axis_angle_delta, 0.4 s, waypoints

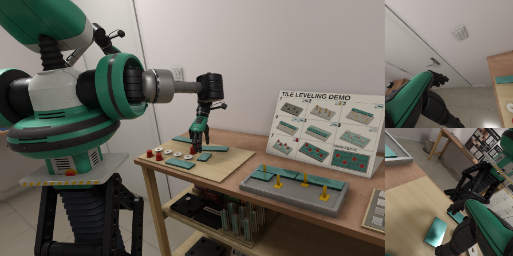R 407 -336 924, -3 1 -100, -96 29 3, 82, tips 15 -2 124, 23 95 126, 6 96 125, -10 41 66, -21 39 60. L 548 61 1294, 0 0 -100, -100 0 0, 96, tips 15 12 123, 21 -106 124, 4 -106 125, -13 -107 122, -28 -104 102. Base. Camera -705 -555 1412, 92 21 -33, 18 -97 -13

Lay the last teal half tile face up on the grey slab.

right position: 0.2 0.2 -5.3; rotation: 0.72 -0.07 0.69 0.7; thumb: 0.0 -0.1 0.0; index: 0.0 0.0 0.0; middle: 0.0 0.0 0.0; ring: 0.0 0.0 0.0; little: 0.0 0.0 0.0
left position: 0.0 0.0 0.0
base: 0.0 0.0 0.0
